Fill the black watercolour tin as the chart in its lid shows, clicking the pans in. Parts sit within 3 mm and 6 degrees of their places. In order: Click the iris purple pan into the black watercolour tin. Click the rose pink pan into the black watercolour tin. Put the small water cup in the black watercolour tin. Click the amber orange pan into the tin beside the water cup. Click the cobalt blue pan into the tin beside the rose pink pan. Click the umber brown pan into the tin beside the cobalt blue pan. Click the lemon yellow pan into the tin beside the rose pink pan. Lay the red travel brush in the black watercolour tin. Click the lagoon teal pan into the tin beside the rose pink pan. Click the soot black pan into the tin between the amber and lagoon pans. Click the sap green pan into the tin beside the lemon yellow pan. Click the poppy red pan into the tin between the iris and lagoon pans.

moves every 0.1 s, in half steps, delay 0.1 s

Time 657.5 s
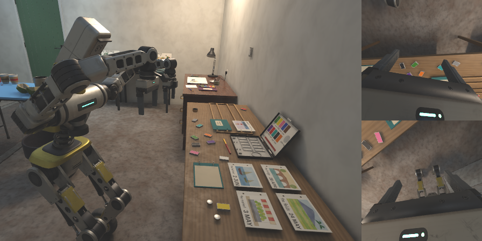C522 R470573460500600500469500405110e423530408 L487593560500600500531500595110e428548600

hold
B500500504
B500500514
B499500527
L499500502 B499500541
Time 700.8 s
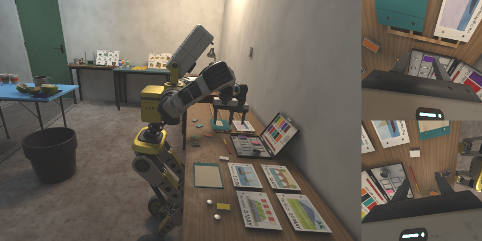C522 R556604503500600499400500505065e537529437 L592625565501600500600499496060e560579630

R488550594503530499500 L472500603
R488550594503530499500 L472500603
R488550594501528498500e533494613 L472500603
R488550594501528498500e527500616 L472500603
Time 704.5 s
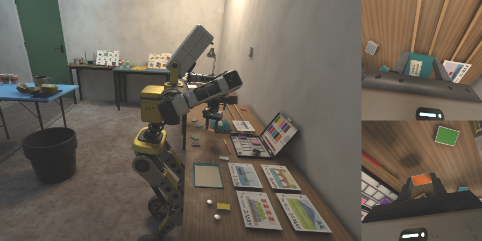C522 R556633548500600500411500545046e559545484 L576625623500600500600500496060e512575658

R578490443500478500500
R582498440500476500500
R582500440498474499500
R582502440498474499500
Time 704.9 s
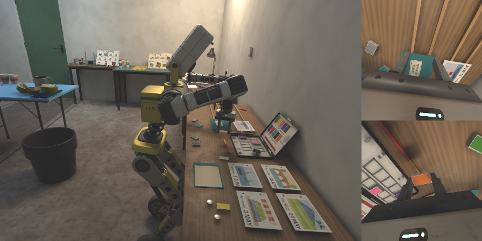C522 R572631537500600501405500530046e561547473 L576625623500600500600500496060e512575658

R583502441500476500500
R582502440500476500500
R578504443498478499500
R573512447498482499500
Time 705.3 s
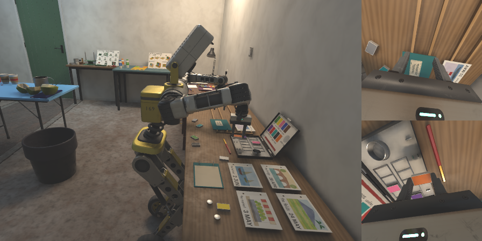C522 R592632522500600500401500510046e562554461 L576625623500600500600500496060e512575658

R558522457500488500500
R538530473501492498500
R519528487
R506520497
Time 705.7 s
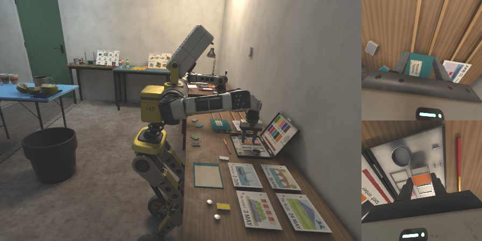C522 R601637516500600500400500504046e563559458 L576625623500600500600500496060e512575658

R500512500
R500506500e501494507
R500504500e500494504
hold
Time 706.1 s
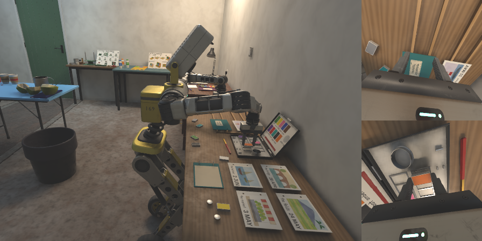C522 R601639516500600500400500504046e563559459 L576625623500600500600500496060e512575658

hold
hold
R502510501
R502520501
R499520502
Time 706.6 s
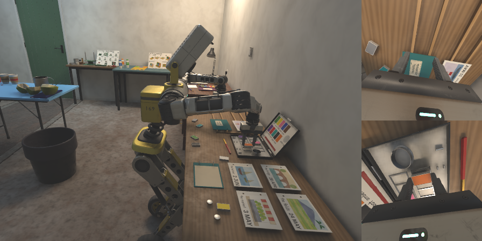C522 R601641516500600500400500504046e564561460 L576625623500600500600500496060e512575658

R499516502
R500518500
R500520500
R500526500
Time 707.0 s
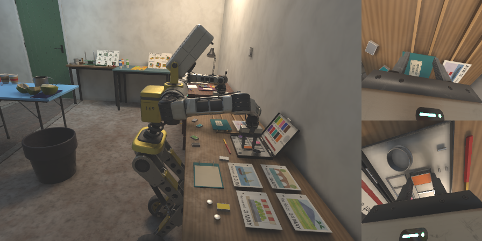C522 R601644516500600500400500504046e564562460 L576625623500600500600500496060e512575658

R500534500
R500536500
hold
R500526500
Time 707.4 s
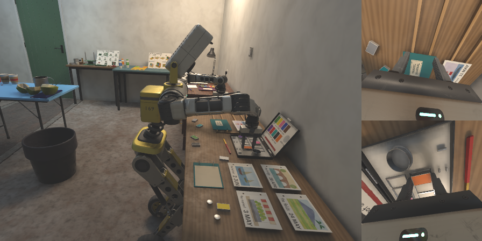C522 R601644516500600500400500504046e564562460 L575625623500600500600500496060e512575658

R500516500
R500506500
R502500501
hold
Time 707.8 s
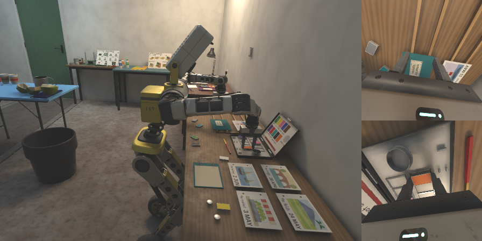C522 R601644516500600500400500504046e564562460 L576626623500600500600500496060e512575658

R502498501
hold
hold
hold
R502496501
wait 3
R499496502500500500510
R499496502500500500507
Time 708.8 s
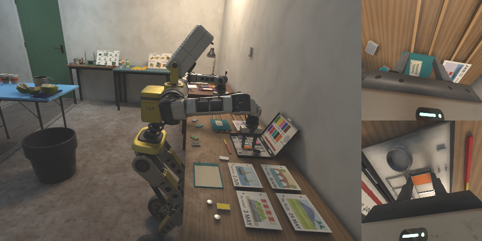C522 R601644516500600500400500504046e564562460 L576625623500600500600500496060e512575658

hold
hold
R501488498
R500464496
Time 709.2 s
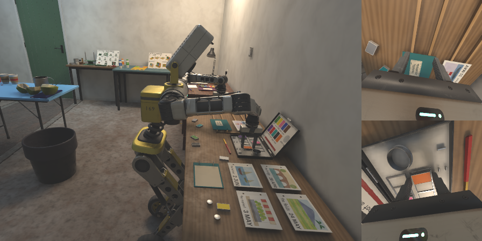C522 R601642516500600500400500504053e564561460 L576625623500600500600500496060e512575658

R496450475500502500512
R488448440500504500500
R480460413500504500500
R477480398500504500500
